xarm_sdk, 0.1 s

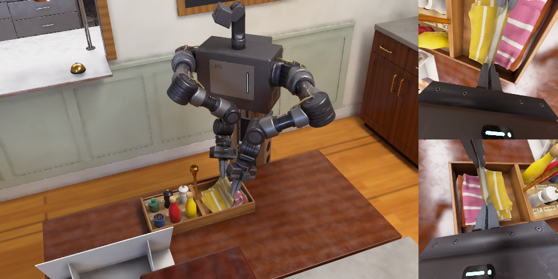R 450 90 95, 66 27 -70, 65 -67 35, 3. L 531 172 101, 27 -23 -93, -65 67 -36, 3. Base. Camera 1732 684 1272, -73 -37 -57, -42 90 -4
right.set_servo_cartesian([449.8, 90.5, 95.0, 153.2, -38.1, 61.2])
right.set_gripper_position(20)
left.set_servo_cartesian([530.6, 172.2, 101.4, -159.0, 2.0, -135.2])
left.set_gripper_position(22)
base.move(0.0, 0.0, 0.0)

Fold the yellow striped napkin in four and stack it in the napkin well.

right.set_servo_cartesian([443.9, 96.1, 86.0, 155.1, -37.8, 60.1])
right.set_gripper_position(35)
left.set_servo_cartesian([525.4, 178.0, 91.3, -160.3, 1.2, -135.4])
left.set_gripper_position(29)
